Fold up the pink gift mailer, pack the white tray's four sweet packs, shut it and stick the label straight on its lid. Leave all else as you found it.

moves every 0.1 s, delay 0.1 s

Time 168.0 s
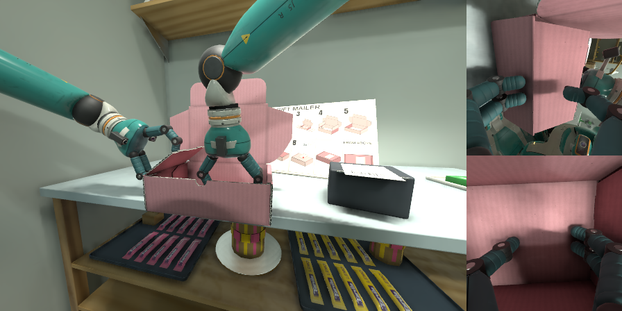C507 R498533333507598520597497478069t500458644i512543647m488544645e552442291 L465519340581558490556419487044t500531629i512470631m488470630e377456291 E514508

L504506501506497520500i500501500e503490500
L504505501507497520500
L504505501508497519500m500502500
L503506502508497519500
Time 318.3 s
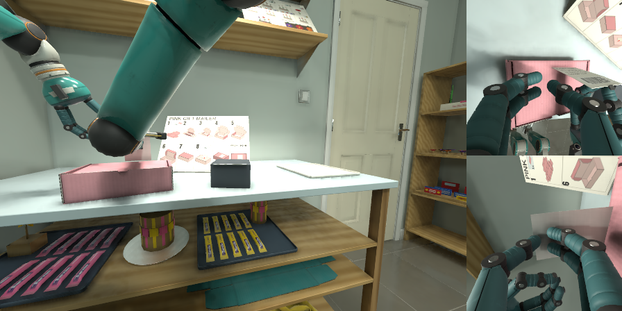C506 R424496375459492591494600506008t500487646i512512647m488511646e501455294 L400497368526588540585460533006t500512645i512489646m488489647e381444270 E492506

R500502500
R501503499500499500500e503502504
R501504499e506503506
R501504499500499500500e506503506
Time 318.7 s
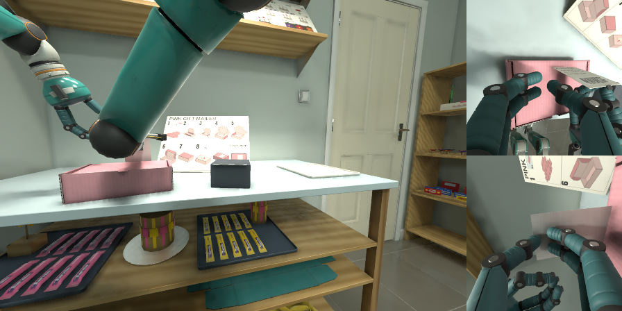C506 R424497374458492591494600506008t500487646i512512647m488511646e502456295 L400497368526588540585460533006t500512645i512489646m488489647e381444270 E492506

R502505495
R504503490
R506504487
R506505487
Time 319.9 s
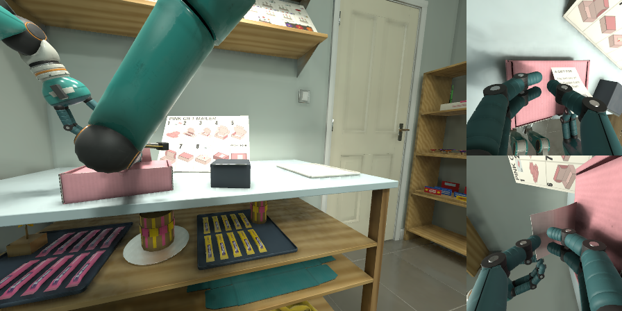C506 R430505361457501590499600498008t500487646i512512647m488511646e505450296 L400497368526588540585460533006t500512645i512489646m488489647e381444270 E492506

R504510491493500497500e501492498
R503509492492500497500e503491499
R504508493492500496500e505490500
R503507493492500496500
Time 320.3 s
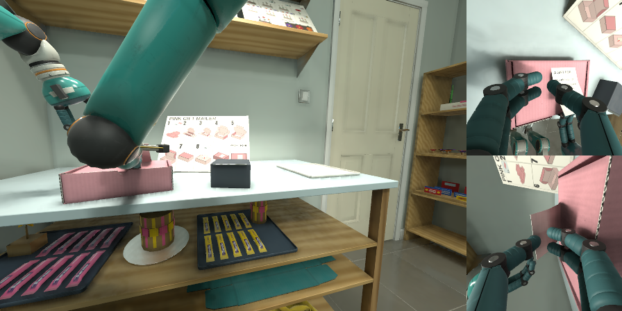C506 R432509357458513590503599487008t500487646i512512647m488511646e506446296 L400497368526588540585460533006t500512645i512489646m488489647e381444270 E492506

hold
R501501499
hold
R500500500t500501499
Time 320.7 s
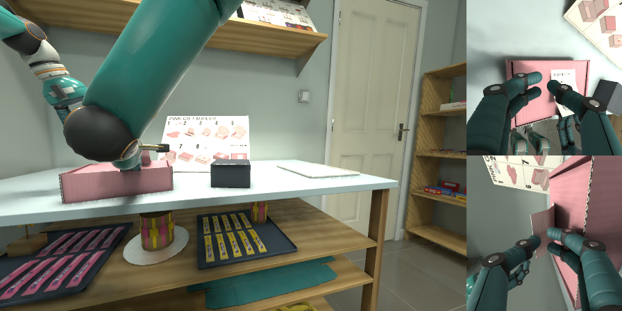C506 R432510356458518589505598483008t500487646i512512647m488511646e507445296 L400497368526588540585460533006t500512645i512489646m488489647e381444270 E492506

hold
hold
hold
R500500500499500500500 L502501501
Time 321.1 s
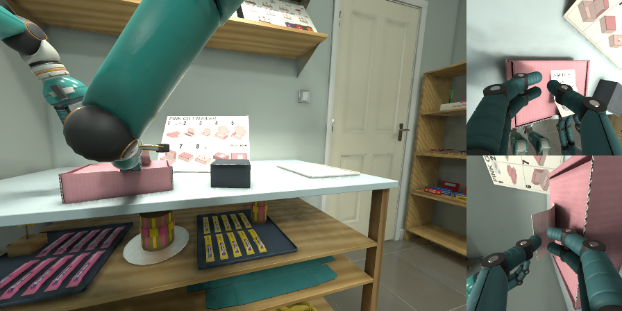C506 R432510356458518589505598483007t500488645i512512647m488511646e506445296 L400497368526588540585460533006t500512645i512489646m488489647e381444270 E492506

R500501501497500499500 L511503508
R499501502495500497500t500499501 L520505515
R499502503494500497500 L525506518
R499502502494500497500 L525507517
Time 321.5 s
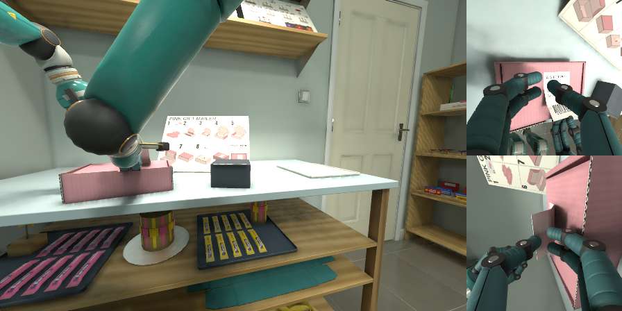C506 R432511357459525588508597477007t500487645i512512647m488511646e508443296 L407499373526588540585460533006t500512645i512489646m488489647e386445275 E492506

R499501501496500498500 L522509515e516501516
L520511513
L518513510
L517517509
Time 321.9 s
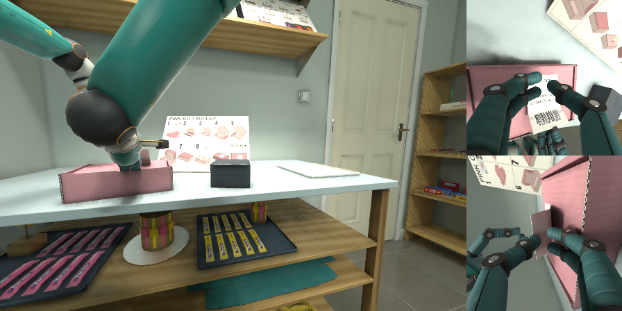C506 R432511357459528587510596473008t500487646i512512647m488511646e508443296 L416504378526588539585460533006t500512645i512489646m488489647e392446281 E492506

L516517508
L515517507
L509510504
hold
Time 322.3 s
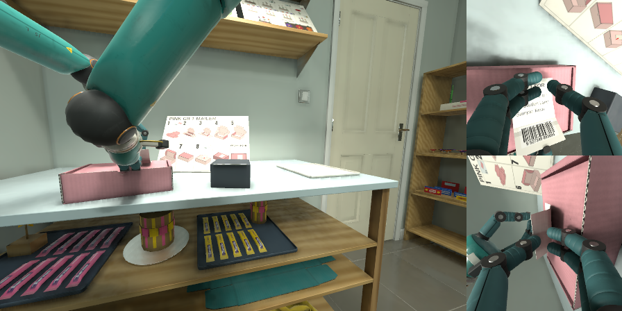C506 R432511357459528587510596473008t500487646i512512647m488511646e508443296 L422510381526588540585460533006t500512645i512489646m488489647e395449285 E492506

hold
Rt500501500
hold
L499501500
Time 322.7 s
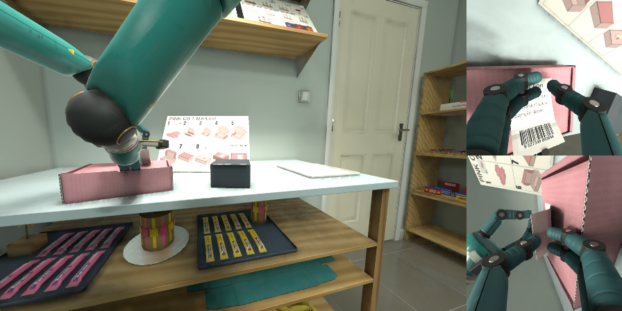C506 R432511357459528587510596473007t500487646i512512647m488511646e508443296 L422510381526588540585460533006t500512645i512489646m488489647e395449285 E492506

L500506499
L500512499
Rt500500499 L500515499
L500514499
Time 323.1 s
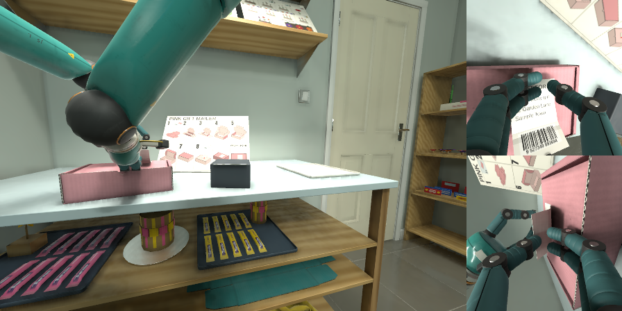C506 R432511357459528587510596473007t500488646i512512647m488511646e508443296 L422514381526588540585460533006t500512645i512489646m488489647e394451285 E492506

L501508499
Rt500499500
hold
Lm500497501
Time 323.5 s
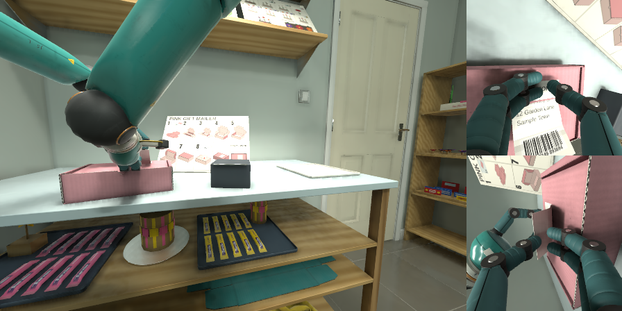C506 R432511357459528587510596473007t500487645i512512647m488511646e508443296 L422516381526588540585460533005t500512645i512489646m488491646e394451285 E492506

L500503500m500496502
L500505500
L501507500
L501509500m500494503
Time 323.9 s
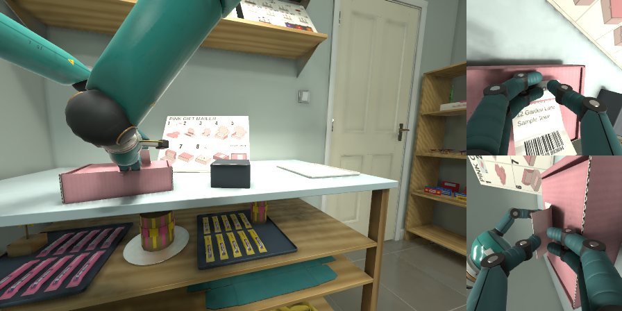C506 R432511357459528587510596473007t500487645i512512647m488511646e508443296 L421516381526588540585459533004t500512645i512489646m488493645e394452285 E492506

L501510500
L502510500m500491504
L502511500m500489505
Lm500488505
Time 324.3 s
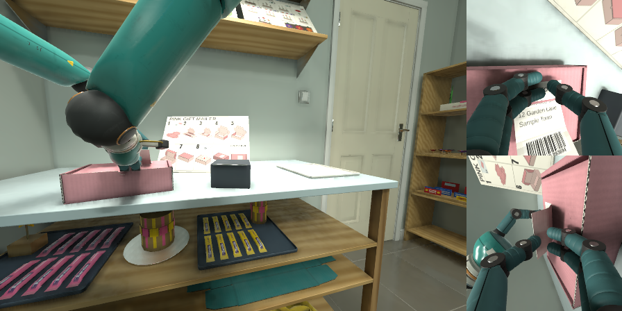C506 R432511357459528587510596473007t500487645i512512647m488511646e508443297 L421516381526588540585459533003t500512645i512489646m488495644e394452285 E492506

L503511501m500486506
L503512501m500485506
Lm500484507
Lm500482507
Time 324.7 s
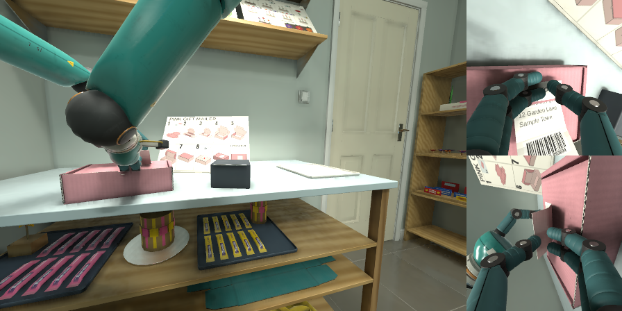C506 R432511357459528587510596473007t500487645i512512647m488511646e508443297 L421516381526588540585459533003t500512645i512489646m488495644e394452285 E492506

Lm500481507
Lm500480508
Lm500479508
R500501501 Lm500478508
R501501499 Lm500477508
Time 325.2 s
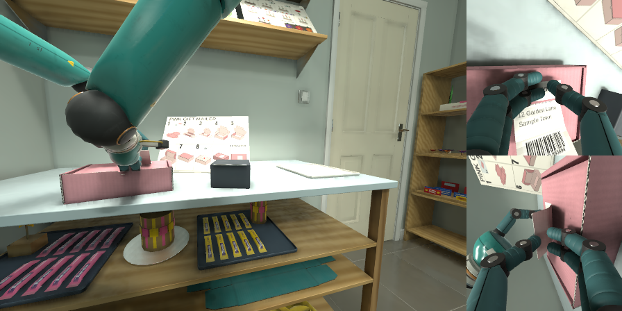C506 R432511357459528587510596473007t500487645i512512647m488511646e508443297 L421516381526588540585459533004t500512645i512489646m488494644e394452285 E492506

R502501496e504500503 Lm500476508
R503500495e507500505
R504500493e507501506 Lm500475508
R505499490e505496502 Lm500474508
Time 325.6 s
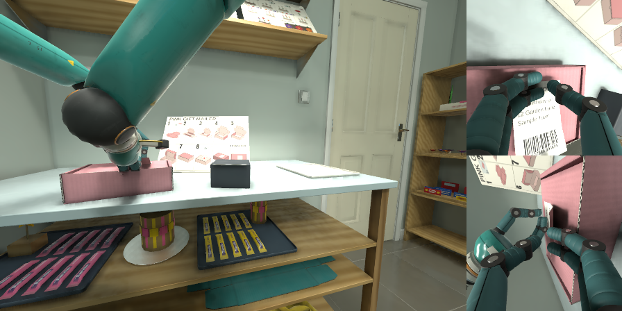C506 R433511354459528587510596473007t500487645i512512647m488511646e510443298 L421516381526588540585459533004t500512645i512489646m488493645e394452285 E492506

R507499487e503493499 Lm500473508
R508498484e502489496 Lm500473508
R507498484 Lm500472507
R504499491 L501514500m500471507
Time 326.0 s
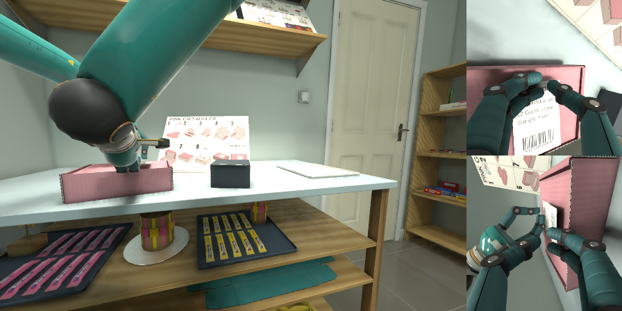C506 R436510349459528587510596473007t500487645i512512647m488511646e511440298 L421516381527588540585459533004t500512645i512489646m488493645e394452285 E492506

L501514500m500471507
R500501502 Lm500470507
hold
R499500503498499499500 L500514500m500470507
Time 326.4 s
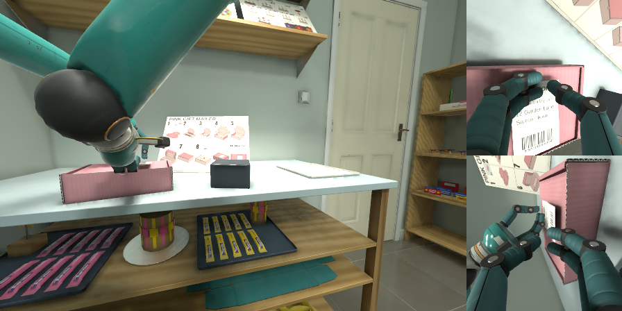C506 R437510346459528587510596473007t500487645i512512647m488511646e511439297 L422516381527587541585459533005t500512645i512489646m488491646e394452285 E492506

R498499508492496494500 Lm500469507
R498498514486493489500e521487507
R497497517483491487500e527491512
R496498517482490487500e525497513 Lm500468507
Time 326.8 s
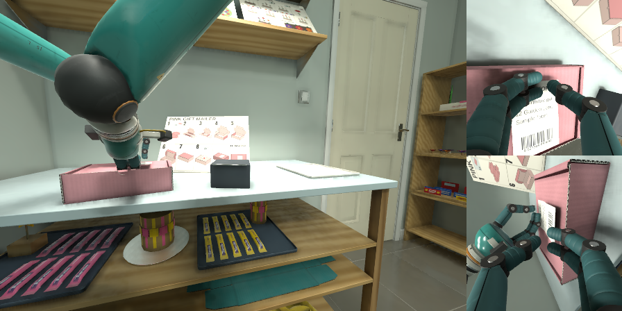C506 R436509349457544579522590462008t500487645i512512647m488511646e519435300 L422515381527587541585459533005t500512645i512489646m488491646e394452285 E492506

R496499517483491488500e514497506
R495500517485491489500
R493500517486492489500
R492502518486492490500
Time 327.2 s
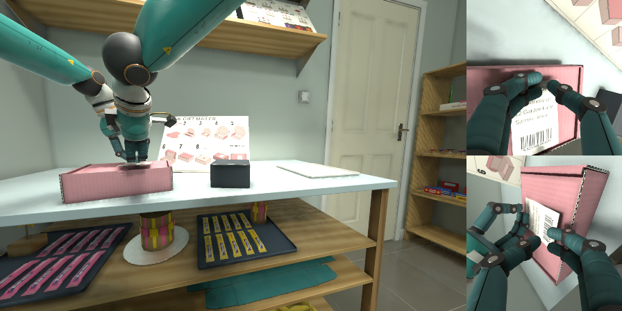C506 R434509356458568560542573446008t500487645i512512647m488511646e522435302 L422515381527587541585459533005t500512645i512489646m488490646e394452285 E492506

R491504517486492490500
R491506517487492490500 Lm500468507
R491508516488493491500
R494511513492495494500e482535500 L499514500
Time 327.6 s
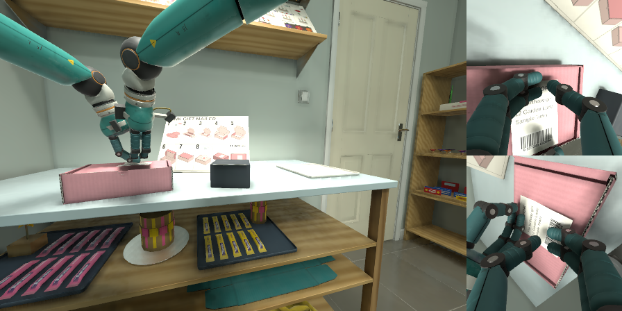C506 R431510362463583541557555439008t500487645i512512647m488511646e516451305 L422515381527587541585459533005t500512645i512489646m488490646e394452285 E492506

R497513508
R499514506
R498514504 Lm500468507
R499509503
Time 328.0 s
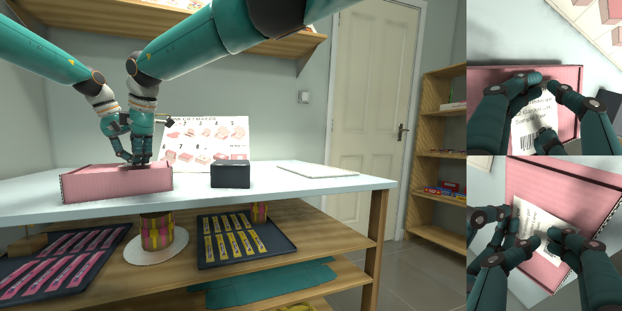C506 R430516365465587536561550438007t500487645i512512646m488511646e513458305 L422515381527587541585459533006t500512645i512489646m488490646e394452285 E492506

hold
hold
R499504503i500503501m500502501
R499506503
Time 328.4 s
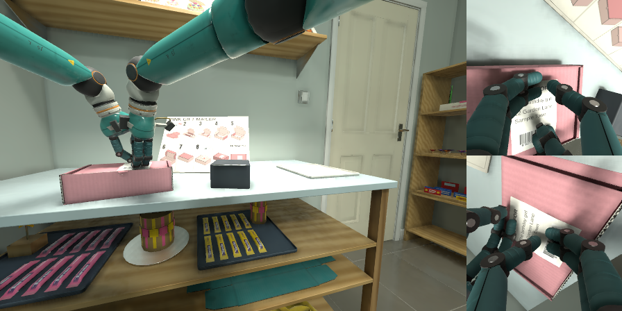C506 R430517365465586536561550438006t500487645i512510646m488510646e513458305 L422515381527587541585459533006t500512645i512489646m488490646e394452285 E492506

R499508502i500504502m500503501
R500509502
R500509502i500505503m500504502
R499509503
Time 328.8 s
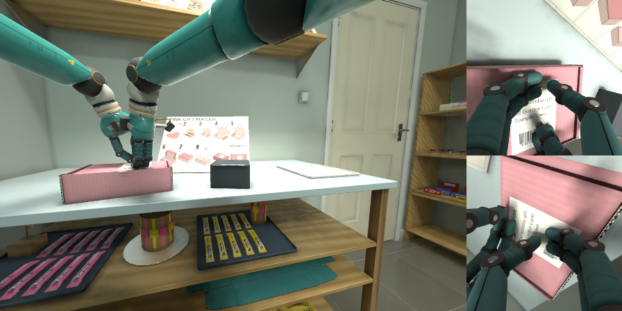C506 R430517365465586536560550438005t500487645i512509645m488509645e513459306 L422515381527587541585459533006t500512645i512489646m488490646e394452285 E492506

R499510503i500507503m500506503
Ri500508503 Lm500468506
Rm500507503
Ri500509503m500508503
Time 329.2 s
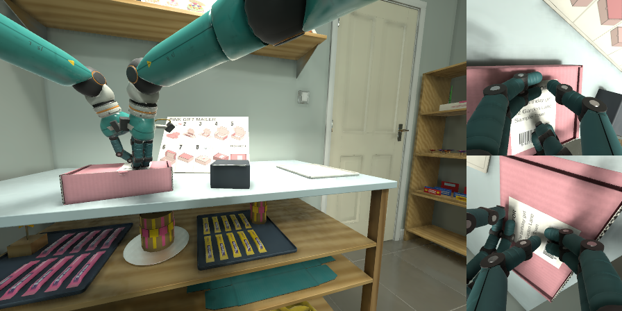C506 R430517365465586536560551438005t500487645i512508645m488509645e513459306 L422515381527587541585459532006t500512645i512489646m488489646e394452286 E492506

Ri500510504
Ri500511504m500509504
R500511500i500511504m500509504
R502512497i500512504m500510504
R503512495i500513504
